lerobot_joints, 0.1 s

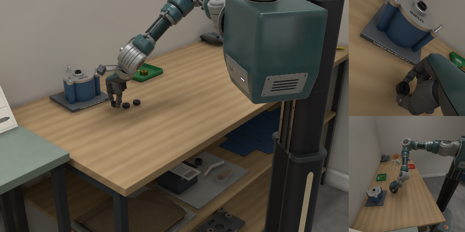R joints 71 96 -110 114 31 -64 117, 332 -521 34, 0 0 -100, 33 -94 0, 11, tips 16 29 124, 16 65 126, 7 45 63, -10 43 56, -22 42 51. Torso joints 745. Base. Camera 514 959 731, -23 -86 -45, -97 26 1
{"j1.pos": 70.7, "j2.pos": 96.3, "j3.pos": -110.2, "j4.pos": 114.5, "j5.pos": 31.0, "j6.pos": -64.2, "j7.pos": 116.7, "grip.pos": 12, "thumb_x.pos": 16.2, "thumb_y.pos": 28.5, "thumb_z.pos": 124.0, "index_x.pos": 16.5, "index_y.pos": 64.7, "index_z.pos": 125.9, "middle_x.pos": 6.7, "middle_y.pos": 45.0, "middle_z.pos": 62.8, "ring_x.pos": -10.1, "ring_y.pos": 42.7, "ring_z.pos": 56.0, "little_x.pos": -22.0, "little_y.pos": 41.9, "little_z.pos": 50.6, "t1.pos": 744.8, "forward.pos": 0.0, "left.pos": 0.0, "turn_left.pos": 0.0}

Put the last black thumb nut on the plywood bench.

{"j1.pos": 69.1, "j2.pos": 93.9, "j3.pos": -111.6, "j4.pos": 112.4, "j5.pos": 29.6, "j6.pos": -63.0, "j7.pos": 120.1, "grip.pos": 0, "thumb_x.pos": 17.1, "thumb_y.pos": 47.6, "thumb_z.pos": 118.2, "index_x.pos": 19.0, "index_y.pos": 43.3, "index_z.pos": 118.4, "middle_x.pos": 6.7, "middle_y.pos": 45.0, "middle_z.pos": 62.7, "ring_x.pos": -10.2, "ring_y.pos": 43.0, "ring_z.pos": 56.0, "little_x.pos": -21.5, "little_y.pos": 41.5, "little_z.pos": 50.9, "t1.pos": 744.8, "forward.pos": -0.1, "left.pos": -0.1, "turn_left.pos": 0.0}
